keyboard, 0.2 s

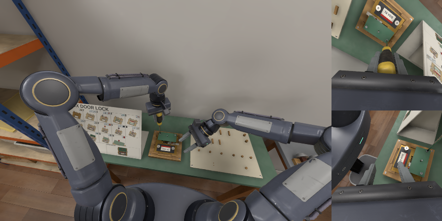R 91 573 285, -68 70 -21, -30 0 95, 52. L -35 518 408, 0 100 0, -93 0 -36, 30. Base. Camera 1590, 0 74 67, 100 0 0

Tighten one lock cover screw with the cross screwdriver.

L> x30
